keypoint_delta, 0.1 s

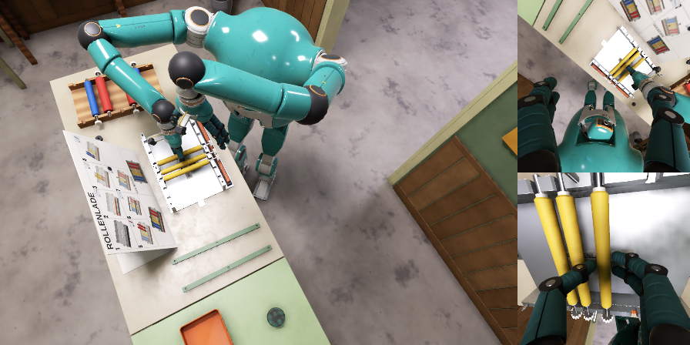R -227 1097 560, 6 99 -12, -44 14 89, 22, tips 0 -20 145, 12 19 147, -12 19 147. L -110 747 450, 0 100 0, -92 0 39, 126, tips 0 75 145, 12 -74 147, -12 -74 147. Base. Camera 1147, 6 91 41, 100 -7 0

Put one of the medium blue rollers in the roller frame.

R500493501501499496497501504t500497500i500503499m500503499 L500500500 B500500500
